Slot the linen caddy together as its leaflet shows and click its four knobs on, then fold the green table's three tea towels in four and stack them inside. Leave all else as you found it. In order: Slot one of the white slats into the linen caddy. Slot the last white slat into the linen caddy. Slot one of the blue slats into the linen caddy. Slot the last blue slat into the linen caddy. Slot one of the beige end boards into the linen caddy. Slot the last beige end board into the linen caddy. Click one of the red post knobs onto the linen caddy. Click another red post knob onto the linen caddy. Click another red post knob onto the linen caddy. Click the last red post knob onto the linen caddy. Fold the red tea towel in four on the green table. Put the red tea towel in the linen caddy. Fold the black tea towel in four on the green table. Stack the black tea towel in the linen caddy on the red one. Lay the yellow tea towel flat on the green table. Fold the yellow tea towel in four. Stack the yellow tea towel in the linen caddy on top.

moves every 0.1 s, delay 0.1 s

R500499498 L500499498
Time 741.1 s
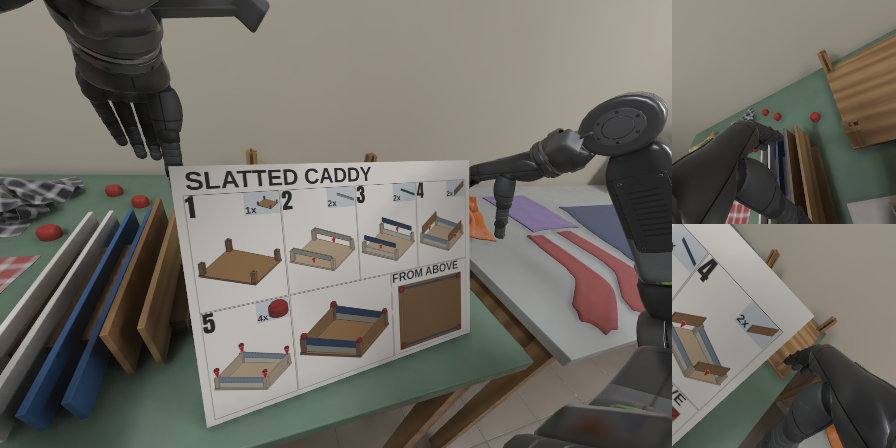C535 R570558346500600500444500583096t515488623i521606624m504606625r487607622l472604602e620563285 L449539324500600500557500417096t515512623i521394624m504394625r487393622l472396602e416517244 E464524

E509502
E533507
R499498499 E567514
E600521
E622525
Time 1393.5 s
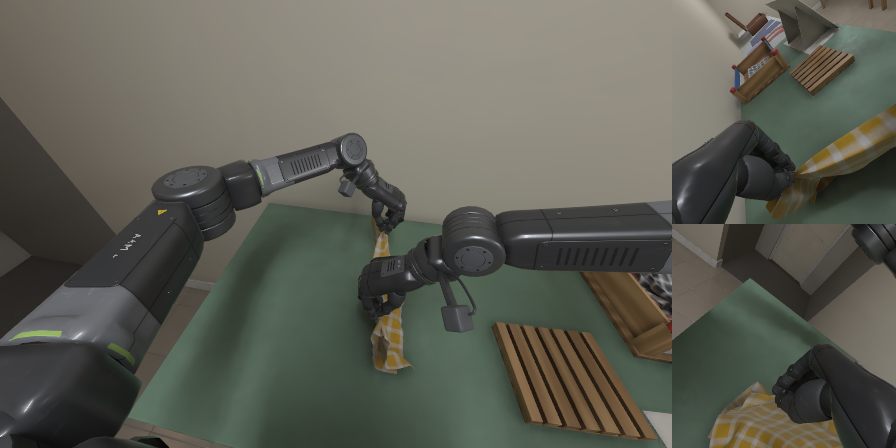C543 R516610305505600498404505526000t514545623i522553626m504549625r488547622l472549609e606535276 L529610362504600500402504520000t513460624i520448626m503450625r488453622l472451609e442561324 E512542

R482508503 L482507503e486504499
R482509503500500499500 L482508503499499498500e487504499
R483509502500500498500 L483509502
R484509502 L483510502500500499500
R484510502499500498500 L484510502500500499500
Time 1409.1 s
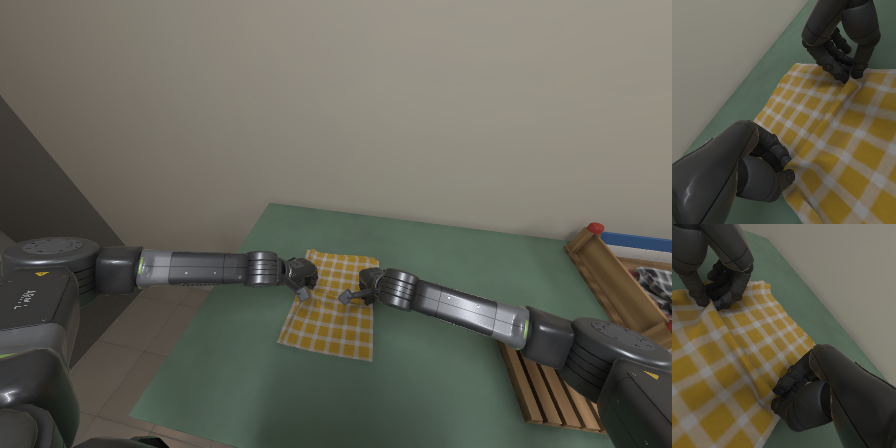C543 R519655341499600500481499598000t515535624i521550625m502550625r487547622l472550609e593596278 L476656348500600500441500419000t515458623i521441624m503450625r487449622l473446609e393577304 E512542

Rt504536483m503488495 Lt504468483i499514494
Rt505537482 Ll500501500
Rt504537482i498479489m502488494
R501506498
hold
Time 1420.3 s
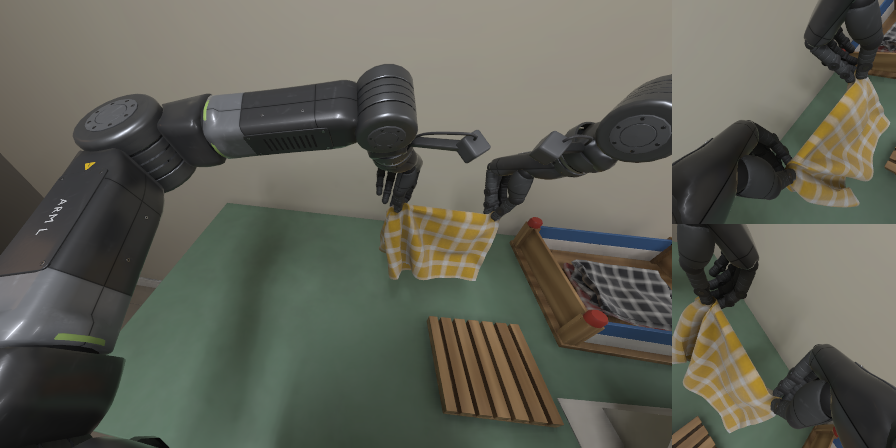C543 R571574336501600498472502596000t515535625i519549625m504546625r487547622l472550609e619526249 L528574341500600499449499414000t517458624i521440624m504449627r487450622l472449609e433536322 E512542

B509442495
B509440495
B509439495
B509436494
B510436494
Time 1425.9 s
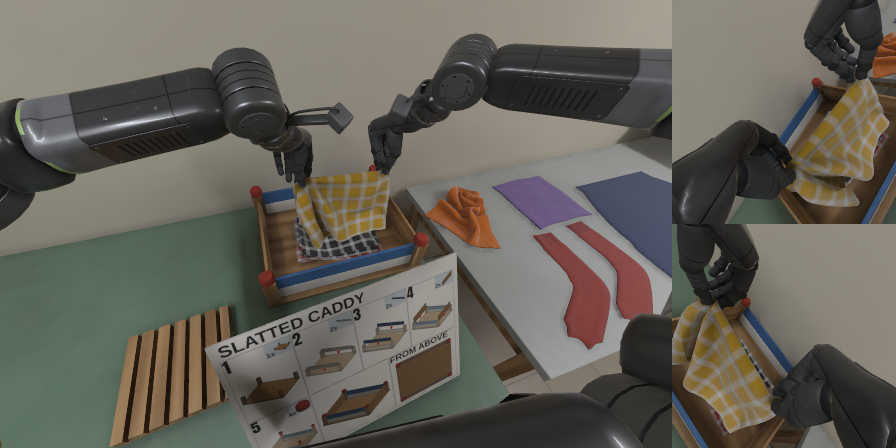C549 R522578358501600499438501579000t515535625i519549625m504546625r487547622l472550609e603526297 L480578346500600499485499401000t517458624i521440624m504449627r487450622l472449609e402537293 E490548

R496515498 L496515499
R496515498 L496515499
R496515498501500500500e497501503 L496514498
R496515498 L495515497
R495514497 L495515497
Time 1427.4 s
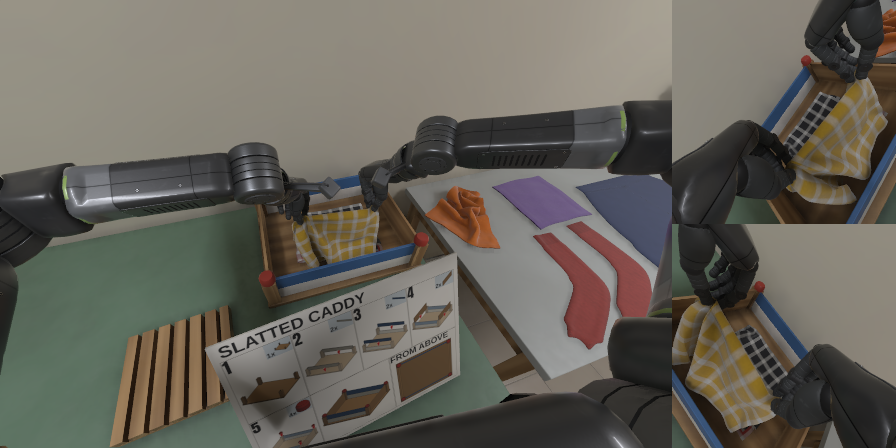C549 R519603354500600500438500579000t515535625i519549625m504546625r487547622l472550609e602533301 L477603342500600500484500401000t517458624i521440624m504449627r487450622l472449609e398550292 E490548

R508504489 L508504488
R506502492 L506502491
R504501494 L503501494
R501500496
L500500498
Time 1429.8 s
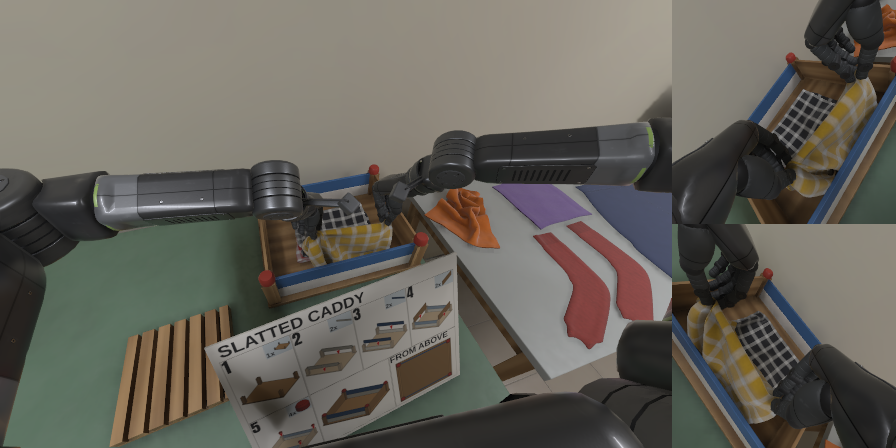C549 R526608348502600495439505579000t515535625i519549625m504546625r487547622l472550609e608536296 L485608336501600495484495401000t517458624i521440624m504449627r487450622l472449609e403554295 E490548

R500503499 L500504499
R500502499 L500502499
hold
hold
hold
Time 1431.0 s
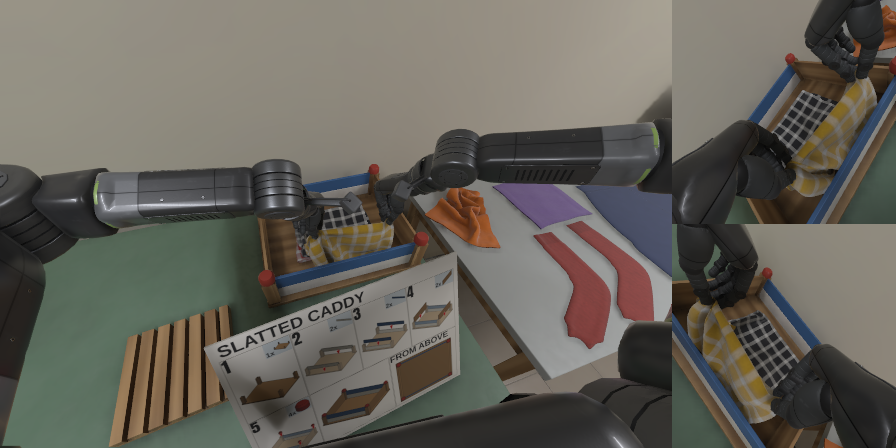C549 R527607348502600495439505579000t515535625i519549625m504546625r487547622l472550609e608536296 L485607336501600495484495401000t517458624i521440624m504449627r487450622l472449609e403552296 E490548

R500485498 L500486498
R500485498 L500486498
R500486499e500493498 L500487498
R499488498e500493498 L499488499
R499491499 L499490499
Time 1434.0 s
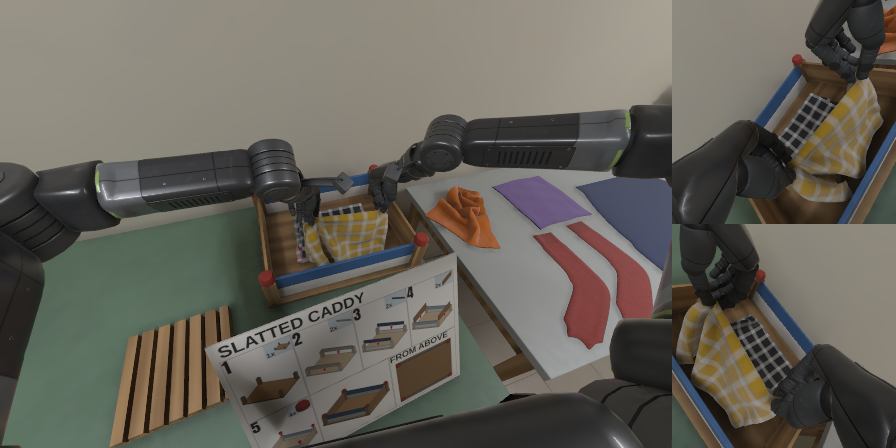C549 R524606357502600493439506579000t515535625i519549625m504546625r487547622l472550609e604535300 L483606345501600493484494401000t517458624i521440624m504449627r487450622l473449609e403552295 E490548

R495503513500500500500 L495503513499500499500
R495504512499500499500e487500510 L494505513
R495506512e487500510 L495506512499500500500
R495506512499500500500 L495507511
R495507511499500500500 L495507511499500499500
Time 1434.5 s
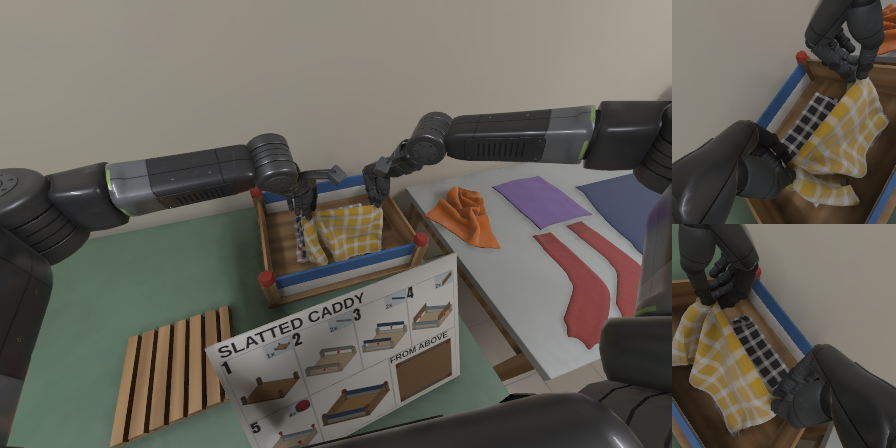C549 R522609364503600492439508579000t515535625i519549625m504546625r487547622l472550609e598535305 L481609352502600491484492402000t517458624i521440624m504449627r487450622l472449609e404554296 E490548

R495508511 L495508511
R496508511499500499500 L496507511499500499500
R496508511 L496508511
R496507511499500500500 L495508511499500500500
R495508511 L495509511499500500500
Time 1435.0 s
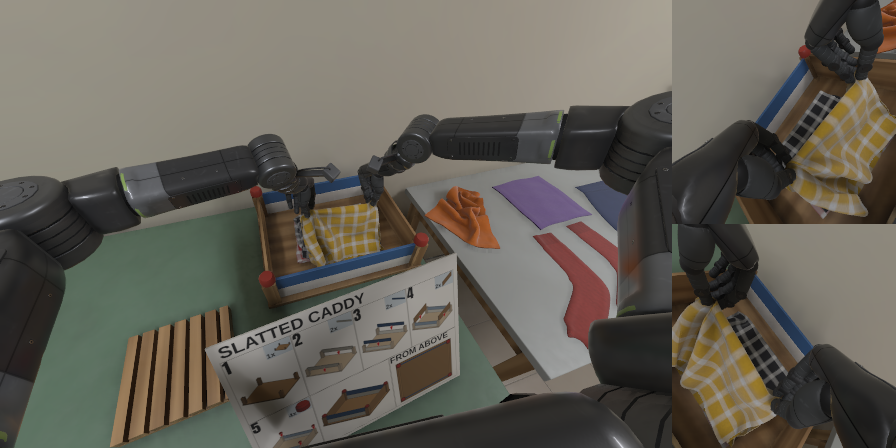C549 R520614370503599489439510578000t515535625i519549625m504546625r487547622l472550609e593539309 L479614359503599489484490402000t517458624i521440624m504449627r487450622l472449609e406557296 E490548

R495508511499501500500 L496509511
R496509510499501499500 L496508510499500499500
R496509510 L495508510
R496509510 L495509510
R496509510499500500500 L496510510499500500500
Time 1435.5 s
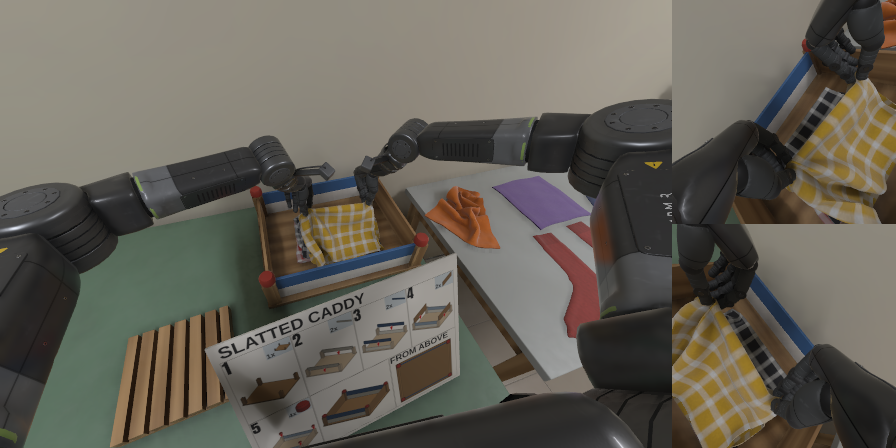C549 R518619376504599487439512579000t515535625i519549625m504546625r487547622l472550609e587543313 L477619365504599487484488402000t517457624i521440624m504449627r487450622l472449609e409560297 E490548

R497509510 L496510510
R496509510499500499500 L497509510499500499500
R496509510e486507506 L496509509
R496510509499500500500e485508506 L496510509e508502503
R496509509499500500500 L496510509499500500500e510503503
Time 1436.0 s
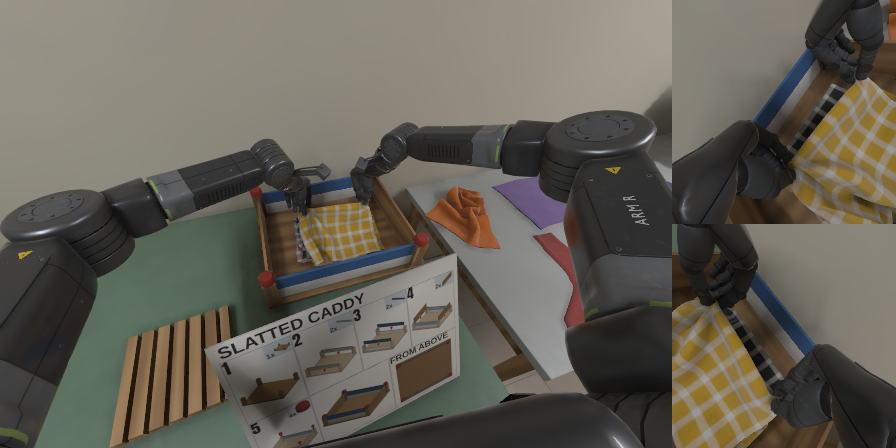C549 R517624382504599485439514578000t515535625i519549625m504546625r487547622l472550609e581547316 L475624370504599485484486402000t517457624i521440624m504449627r487450622l472449609e412564298 E490548

R496508510 L496508510499500500500
R496509511 L496509510
R496509510500500500500 L496509511
R496508510 L495508511500500500500
R496508510 L496508510
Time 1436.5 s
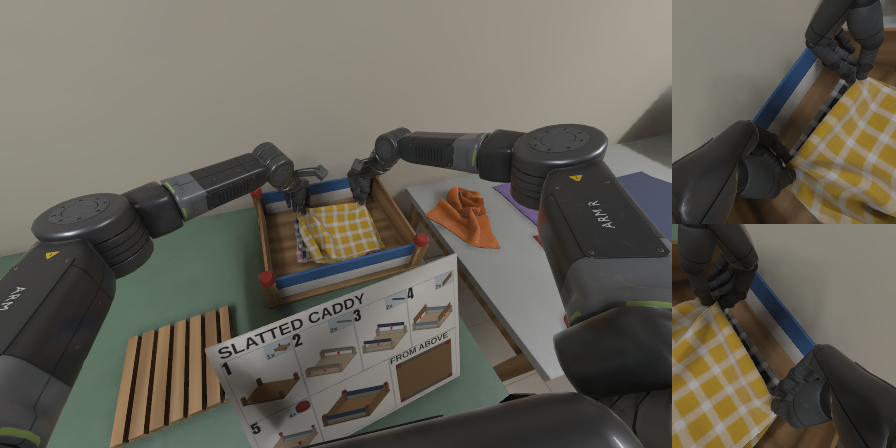C549 R515630388504599484439515578000t515535625i519549625m504546625r487547622l472550609e574553319 L474630377504599484484484403000t517457624i521440624m504449627r487450622l472449609e417566299 E490548

R496508510500500499500 L496507510
R496507510 L496507510
R496506509 L496507509
R497505506 L497505506
R498502504 L498503504
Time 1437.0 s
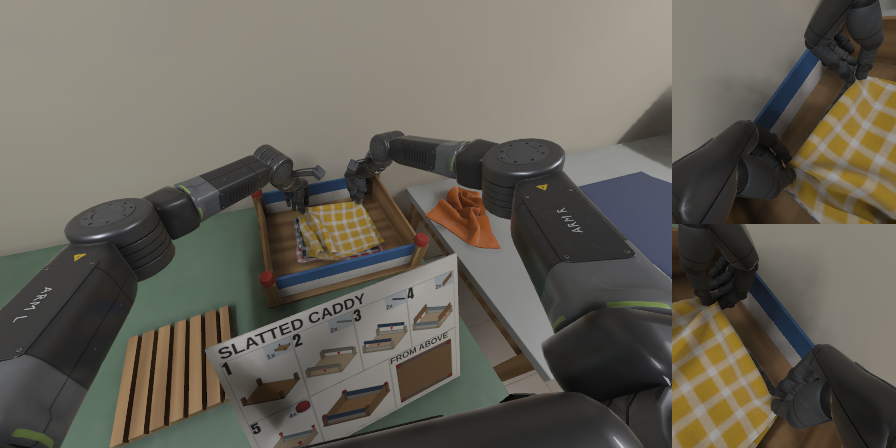C549 R514635394505598483439516578000t515535625i519549625m504546625r487547622l472550609e567559320 L472635382504598483483484403000t517457624i521440624m504449627r487450622l473449609e423569300 E490548

R499500501
L499499499
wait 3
Rt501518494i501490496m501497498r500501500l500500501 Lt500487495m500507496l500499500
Rt501510496i501499499m500504499r500507500l499506501 Lt499496497i499502499m500500497r500494500l499494501
Rt500498499i501511501m500514501r499517502l499513501 Lt498509500i500496501m500488500r500490500l499488501
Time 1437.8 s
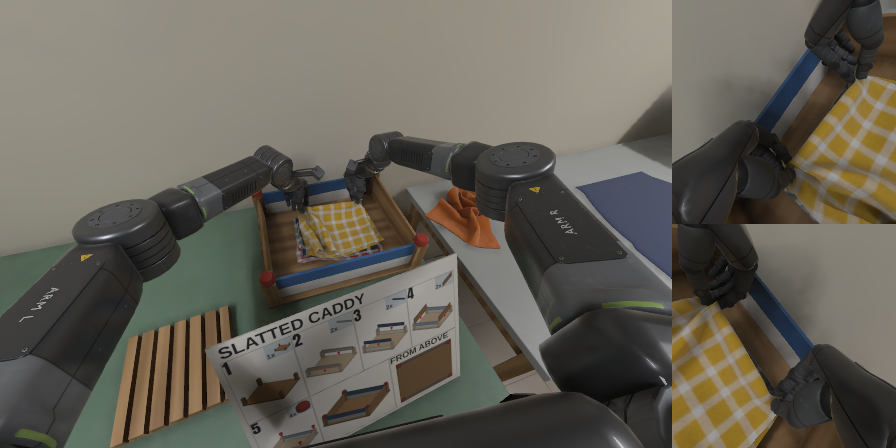C549 R513636395505599484439516578000t515535625i520549625m504546625r487547622l472550609e564561321 L472636384504599483483484403000t517457624i521440624m504449627r487450622l473449609e425570301 E490548

Rt499492499i499514500m500518501r499518500l500517500 Lt498516501i500493501m500487499r500486500l499485500
Rt499489500i500518500m500513500r500513500l501514500 Lt498517501i500493501m500487499r501491499l501489499
Rt500492500i500512499m500509499r501507499l501508499 Lt499510501m500492499r500491500l501493499
Rt500497500i500506500l501504499 Ll501496500
Rm500503500 Lm500499500
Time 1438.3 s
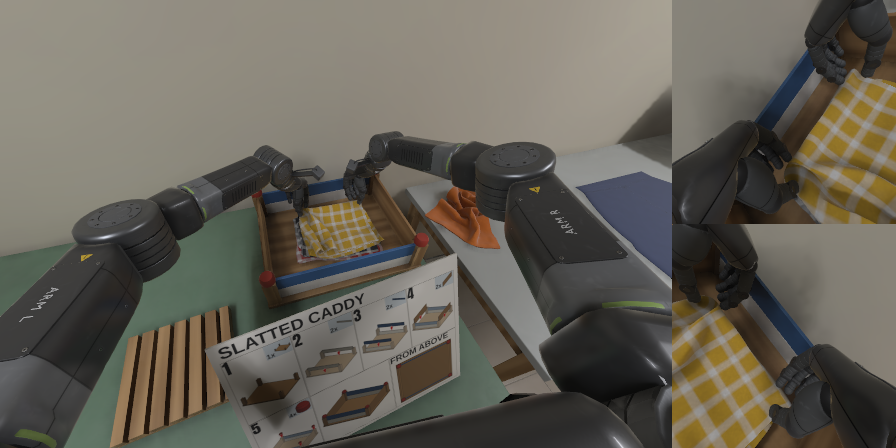C549 R513635395505599484439516578024t515527624i521567626m504564625r487567622l472568610e565561321 L472636383504599483483484403025t515473624i521433625m504434625r488436621l472432609e425570301 E490548

hold
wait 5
R499494498m500501500 L500493499r500499500
R499487498501500501500t500499500i500501500m500502500r500501500l500502500 L500487499501500500500t500501500i500499500m500498500r500498500l500498500
R500479498502500501500 L499480498502500500500
R501475498502500501500t500497500i500503500m500502500r500503500l500503500 L499476497502500501500t500502500i500498500m500498500r500498500l500498500
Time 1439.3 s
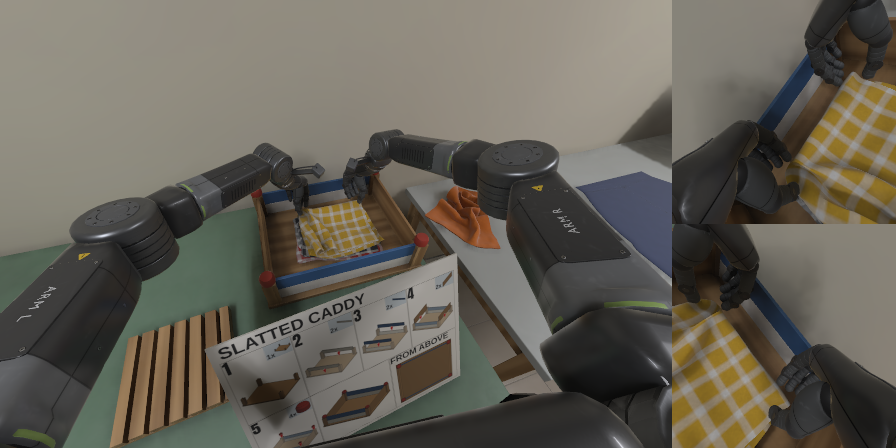C549 R513633395504599484439515578027t515526624i521568625m504568625r488568622l473570609e566559320 L472633384504599484483485403027t515474625i521432625m504432625r487432622l473430609e424569301 E490548

R500470498503500501500m500502500 L499471497503500501500i500498500m500498500r500498500l500498500
R501468496504500501500t500497500i500503500m500503500r500503500l500502500e511479498 L499468496504500501500t501502500i500498500e489481500
R505468493504500501500m500502500 L497468491504501501500t501502500i500498500m500498500r500498500l500498500
R510470490504500501500t500498500i500502500m500502500r500502500l500502500 L496470486504502501500t500502500i500498500
R514473487504500501500 L494473481504502501500t500502500i500498500m500498500r500498500l500498500
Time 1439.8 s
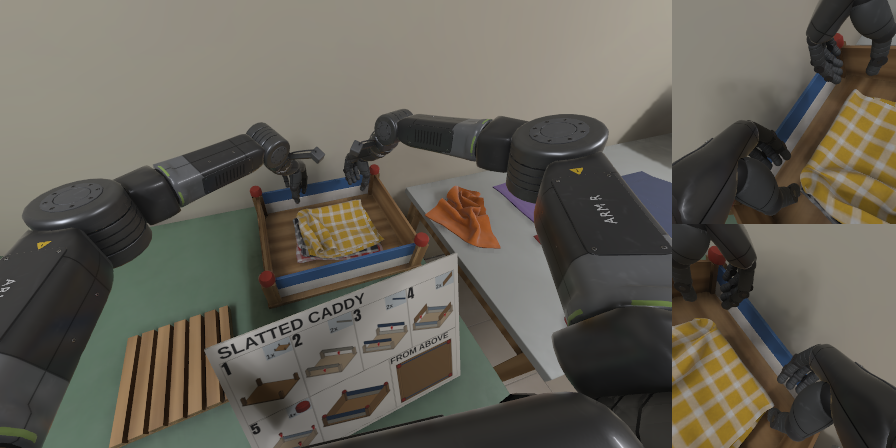C549 R514619394503599490439510579034t515523624i521572625m504572625r487572622l472573609e573549319 L471619382502599490483490402033t515477625i521429625m504429625r487429622l472427609e417560300 E490548

R517476484504500501500t500498500m500502500l500502500 L494476477504502501500t500502500i500498500l500498500
R520480481503500501500i500501500m500501500r500501500 L493480474503502501500t500502500m500498500r500498500
R521482480503500501500t500498500i500501500m500501500l500502500 L492483473503502500500t500502500i500498500l500498500
R520486482503500501500e525488485 L492486474503501500500i500499500
R517489484i500501500m500501500r500501500e521491486 L493489476502501501500i500499500m500499500r500499500
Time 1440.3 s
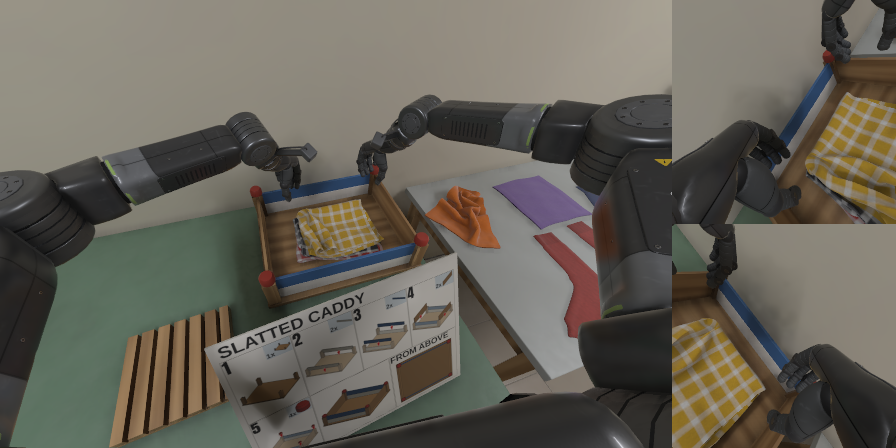C549 R524607387501600497439503579038t515521624i521573625m504573625r487574622l472576609e589541312 L468607371501600497480497402038t515479625i521427625m504427625r487426622l472424609e403554295 E490548

R513492487501500500500 L495492481501501501500t500501500
R510495490501500500500 L496495486
R505497494 L497497492
R502498497
L499499498
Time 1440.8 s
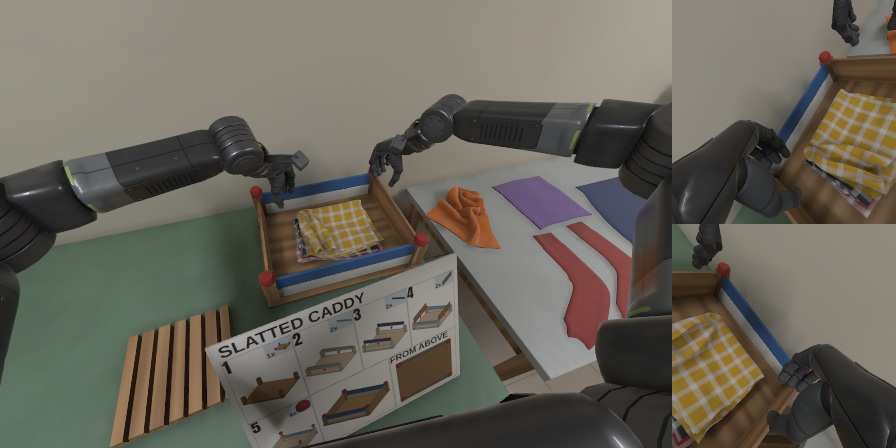C549 R530604381500600500439500579039t515520624i521574625m504574625r487575622l472577609e597538306 L465604363500600500479500402040t515480625i521426625m504426625r487425622l472423609e396553292 E490548

hold
hold
hold
L503499497501503500500
L507500496501507500500t500499500i500501500m500501500r500501500l500501500
L511502494500510500500
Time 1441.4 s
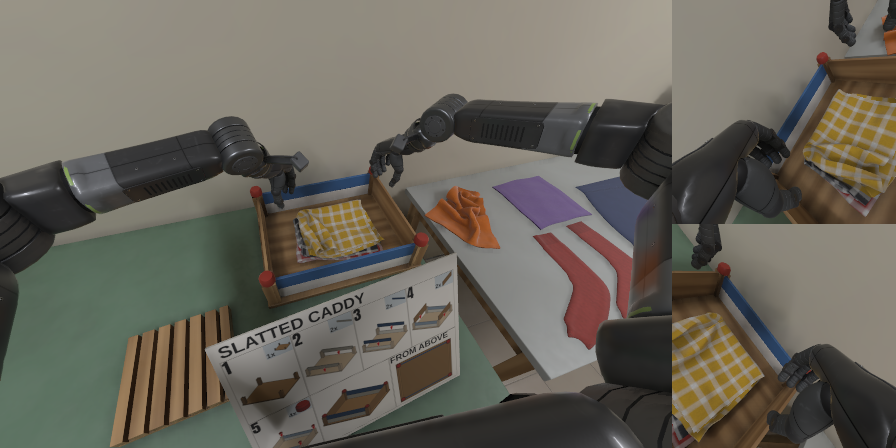C549 R531604381500600500439500579039t515520624i521574625m504574625r487575622l472577609e598538306 L466604363500600500476500403040t515480625i521426625m504426625r487425622l472423609e396553291 E490548

L514504493500513500500i500501500e503501502
L516508491500515499500m500501500
L516511491500517499500t500499500r500501500l500501500
L516515490500518500500i500501500m500501500
L515516490501517500500i501500500r500502500l500501500
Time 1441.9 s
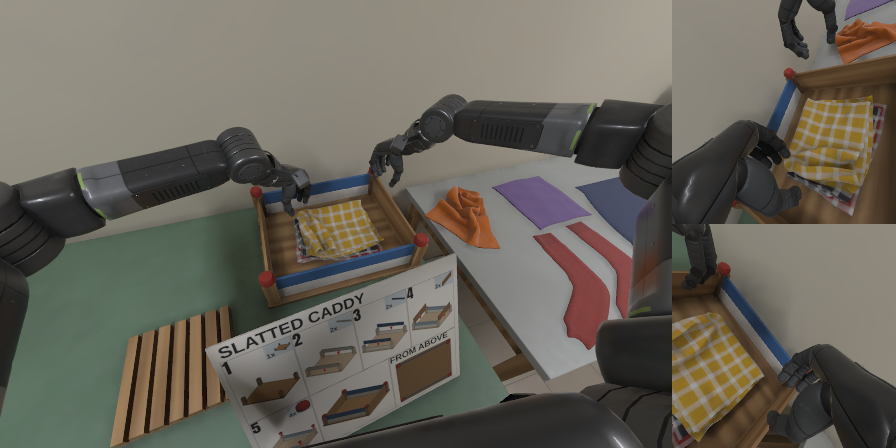C549 R531604381500600500439500579039t515520624i521574625m504574625r487575622l472577609e597538306 L474609359500600500451500413038t515479625i521427625m504427625r487426622l472425609e397555292 E490548

L514519490501517500500t500495499i500502500m500501500l500501500
L512520491500516499500t500499500i499500500
L511521491500516499500i500501500m500501500
L510520491500515500500
L509521491500513500500e506511502
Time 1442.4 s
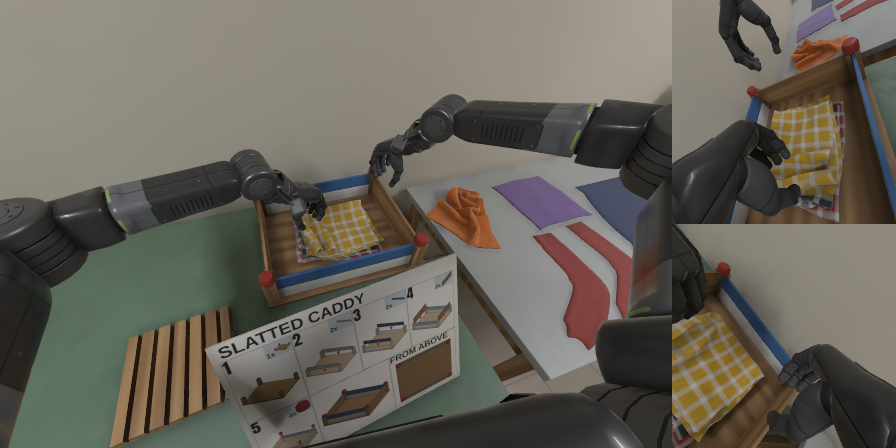C549 R531604381500600500439500579039t515520624i521574625m504574625r487575622l472577609e597538306 L481618355500600500429501429034t515477624i521428625m504428625r487428622l472426609e399562293 E490548

L507523492500512500500e505512501
L504523494500510500500e506515501
L502524496500508500500e505515500
L501522498e504513499
L499520498e504510500
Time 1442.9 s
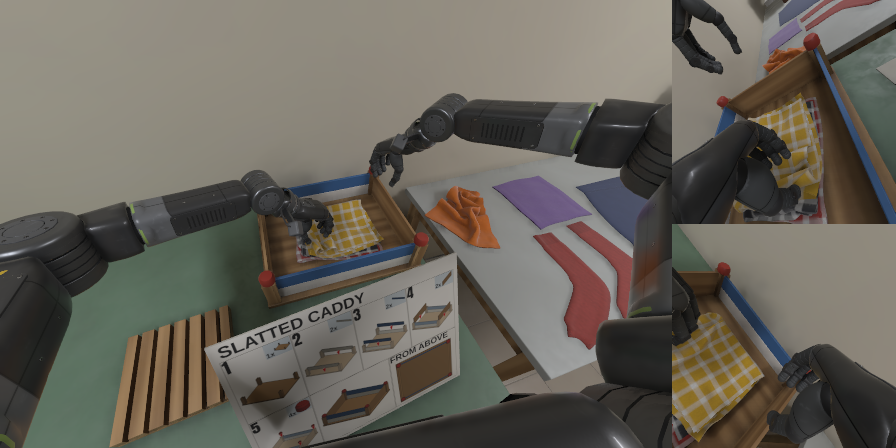C549 R530604381500600500439500579039t515520624i521574625m504574625r487575622l472577609e597538306 L485632352500600500416500446035t515478625i521428625m504429625r487428622l472426609e402568293 E490548

L499514499e502507499
L499511498
L500505498
L499501499
hold
